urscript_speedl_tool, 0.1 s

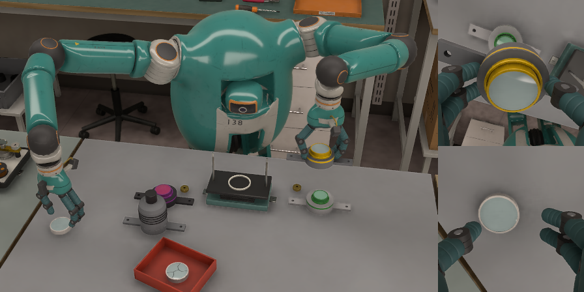R -416 997 1065, 1 100 0, 88 -1 -47, 62, tips 0 -40 146, 12 39 147, -12 39 147. L 244 875 1151, -1 100 1, -99 -1 -12, 62, tips 0 42 145, 12 -38 147, -12 -36 147. Base. Camera 1051, -1 59 80, 100 2 0

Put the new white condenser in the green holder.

speedl(in_tool([0.002, -0.023, 0.007, 0.00, 0.00, 0.00]), a=5) # right
rq_move(128) # right
set_thumb([0.000, 0.000, 0.000]) # right
set_index([0.000, 0.000, 0.000]) # right
set_middle([0.000, 0.000, 0.000]) # right
speedl(in_tool([0.000, 0.000, 0.000, 0.00, 0.00, 0.00]), a=5) # left
rq_move(161) # left
set_thumb([0.000, 0.000, 0.000]) # left
set_index([0.000, 0.007, -0.010]) # left
set_middle([0.000, 0.000, 0.000]) # left
set_base([0.000, 0.000, 0.00])
